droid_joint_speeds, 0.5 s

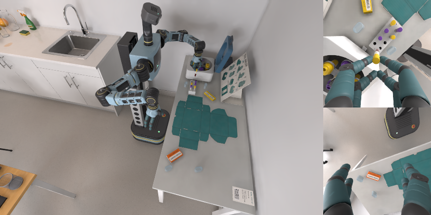R joints 99 128 -81 133 -83 106 115, 218 -472 271, 0 0 -100, 34 94 0, 112, tips 19 -66 131, 19 66 131, -19 66 131, -19 -66 131. L joints 59 54 -58 120 -102 104 -80, 408 202 192, 0 -1 -100, -76 -66 0, 10, tips 19 11 131, 19 -15 131, -19 -5 130, -19 6 130. Torso joints 715. Base. Camera 403 -987 1094, -16 59 -79, 97 25 -1

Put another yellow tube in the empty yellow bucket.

[0.00, 0.00, -0.01, 0.00, 0.00, -0.01, 0.00, 0.00, 0.000, 0.000, 0.000, 0.000, 0.000, 0.000, 0.000, 0.000, 0.000, 0.000, 0.000, 0.000, 0.20, 0.25, 0.02, -0.54, 0.09, 0.00, -0.86, 1.00, 0.000, 0.000, 0.000, 0.000, 0.000, 0.000, 0.000, 0.000, 0.000, 0.000, 0.000, 0.000, 0.002, 0.000, 0.000, 0.000]
